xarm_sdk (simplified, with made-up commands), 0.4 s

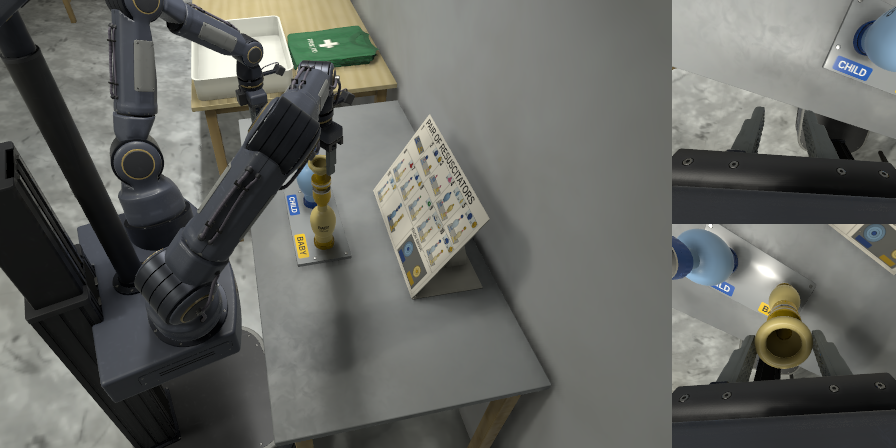R 451 45 1017, 0 0 -100, 34 -94 0, 60. L 401 379 942, 0 0 -100, 0 -100 0, 42. Base. Camera 94 -796 1749, 30 63 -72, 90 -44 -1
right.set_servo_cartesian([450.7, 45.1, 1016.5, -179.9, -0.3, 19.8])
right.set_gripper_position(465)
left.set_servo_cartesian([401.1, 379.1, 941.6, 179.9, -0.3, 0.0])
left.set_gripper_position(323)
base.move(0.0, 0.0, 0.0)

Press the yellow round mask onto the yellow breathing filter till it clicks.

right.set_servo_cartesian([451.3, 43.3, 1015.8, -180.0, 0.2, 19.8])
right.set_gripper_position(354)
left.set_servo_cartesian([402.1, 379.3, 941.3, 180.0, -0.3, 0.0])
base.move(0.1, 0.1, 0.0)
